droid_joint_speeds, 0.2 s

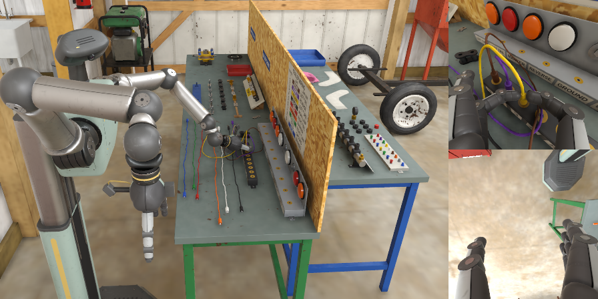R joints 7 143 -18 94 -77 52 -2, 339 -593 435, 0 0 -100, 0 100 0, 126, tips 0 -75 145, 23 74 147, 0 74 147, -23 74 147. L joints 84 52 -125 90 -18 -60 -127, 687 461 64, 73 50 -47, 57 -82 1, 7, tips 0 13 128, 23 -86 142, 0 -11 130, -23 -87 141. Torso joints 823. Base. Camera 460 -1316 1057, 5 87 -49, 100 -6 0

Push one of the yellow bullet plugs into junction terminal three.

[-0.02, 0.00, 0.01, -0.01, 0.00, 0.00, 0.00, 0.00, 0.000, 0.000, 0.000, 0.000, 0.000, 0.000, 0.000, 0.000, 0.000, 0.000, 0.000, 0.000, -0.04, -0.04, -0.03, -0.06, 0.05, 0.02, 0.00, 1.00, 0.000, 0.000, 0.000, 0.000, 0.006, 0.003, 0.000, 0.000, 0.000, 0.000, 0.000, 0.000, -0.001, 0.000, 0.000, 0.00]
